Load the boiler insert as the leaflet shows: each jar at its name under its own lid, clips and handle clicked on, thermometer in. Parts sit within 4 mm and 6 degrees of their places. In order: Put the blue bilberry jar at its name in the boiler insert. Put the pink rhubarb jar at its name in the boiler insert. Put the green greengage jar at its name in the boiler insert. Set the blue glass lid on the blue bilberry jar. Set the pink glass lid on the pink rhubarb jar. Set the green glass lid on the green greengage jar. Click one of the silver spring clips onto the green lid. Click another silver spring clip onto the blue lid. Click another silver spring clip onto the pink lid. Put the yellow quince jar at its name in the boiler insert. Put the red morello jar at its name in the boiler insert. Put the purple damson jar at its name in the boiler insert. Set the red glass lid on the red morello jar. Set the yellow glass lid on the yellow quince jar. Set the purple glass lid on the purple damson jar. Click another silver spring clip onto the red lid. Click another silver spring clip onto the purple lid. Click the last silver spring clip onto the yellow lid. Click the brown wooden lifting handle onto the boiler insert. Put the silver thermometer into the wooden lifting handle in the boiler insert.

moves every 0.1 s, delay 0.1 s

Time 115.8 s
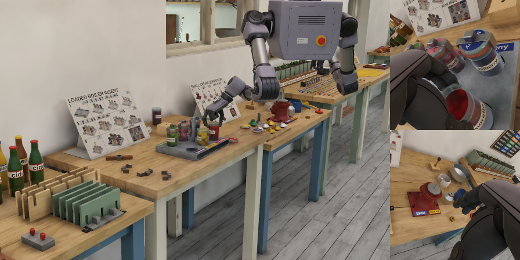C516 R679598926499600506480494598096t515488623i526605624m505606625r484606622l460602603e698606841 L525652799502600498598499520047t516486625i523424625m505424625r488457556l472460551e577591728

L500504500
hold
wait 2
Lt503463490i499517496m500517495
Lt499500500i500501500m500501500
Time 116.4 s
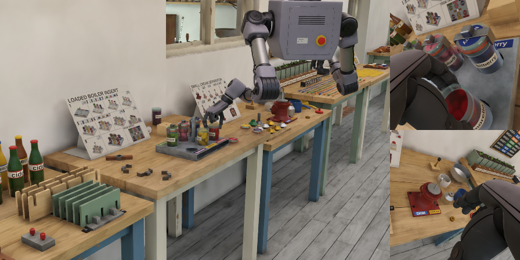C516 R679598926499600506480494598096t515488623i526605624m505606625r484606622l460602603e698606841 L525653799502600498598499520047t515486625i523424625m505424625r488457556l472460551e578591729

Lt500501500i500499500m500501500
Lm500500499
Lt501499500i500499500m500499500
L500497501t501499500i500499500
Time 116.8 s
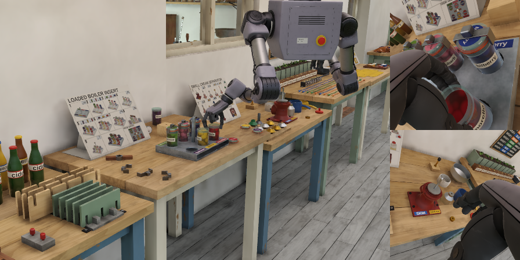C516 R679598926499600506480494598096t515488623i526605624m505606625r484606622l460602603e698606841 L525653799502600498598499520052t515489625i523422625m505422626r488457556l472460551e578591729

L500486501t501503499i500495500m500496500
L498474502t501505499i501492500m500492499r500502504l500501504
L490467511500501500500t500506499i501490500m500488499r500501505l501503505
L480466522500503500500t500506500i501490500m500489500r500501505l501502506
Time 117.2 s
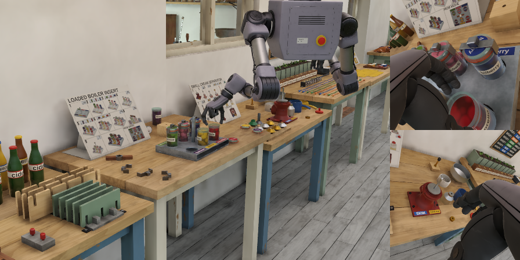C516 R679598926499600506480494598096t515488623i526605624m505606625r484606622l460602603e698606841 L524646799502600499598499520062t516493624i524416625m505415625r488458558l472461553e577591728

L472476532500504500500t499503500m500494500r500501505l500501505
L466487538500503500500i500497500m500499500r500501504
L465496540500503500500i500501500m500502500r500501504
L464499541500504500500i500502500m500503500l500500501
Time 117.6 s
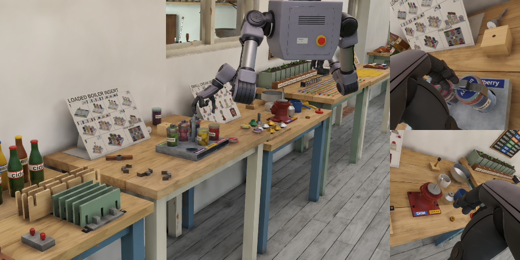C516 R679598926499600506480494598096t515488623i526605624m505606625r484606622l460602603e698606841 L511637814502600499599499515074t515497624i525408625m505408625r489459564l473462559e554598736

L465502540500503500500i500503500
L464504541500503501500t500499501
L465505541500503501500i500501500
L466505540501504500500
